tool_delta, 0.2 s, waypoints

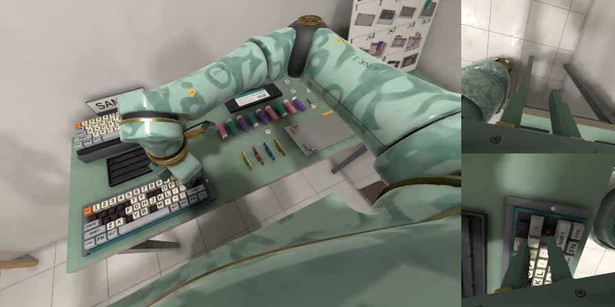R -111 383 153, -1 100 0, 74 1 -68, 23. L -504 320 -44, 0 100 0, -41 0 91, 30. Base. Head -24 60. Camera 441, 0 87 50, 100 0 0

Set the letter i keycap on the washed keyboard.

R562511500499500477500 L500500500500500500500 B500500500 E500500
